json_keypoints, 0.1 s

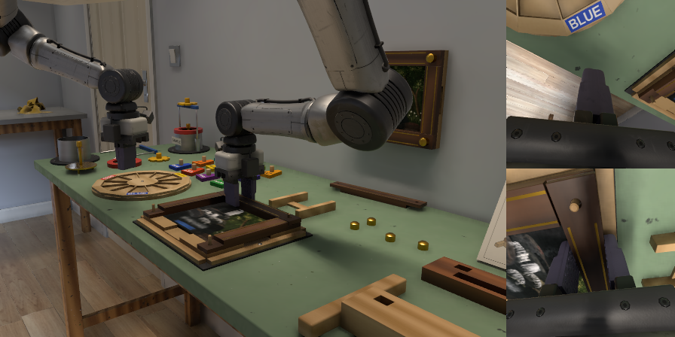R 349 -25 36, 1 -1 -100, 91 -41 1, 31. L 280 230 99, 0 0 -100, 0 -100 0, 0. Base. Camera -458 -497 325, 85 47 -23, 48 -88 0
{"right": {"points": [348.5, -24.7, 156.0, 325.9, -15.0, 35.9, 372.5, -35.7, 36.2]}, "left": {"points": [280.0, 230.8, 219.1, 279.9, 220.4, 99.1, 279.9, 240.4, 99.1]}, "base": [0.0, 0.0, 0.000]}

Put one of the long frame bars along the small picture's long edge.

{"right": {"points": [348.9, -24.8, 156.1, 318.6, -11.8, 35.8, 380.8, -39.4, 36.4]}, "left": {"points": [280.4, 230.9, 219.0, 280.2, 220.4, 99.1, 280.3, 240.4, 99.0]}}
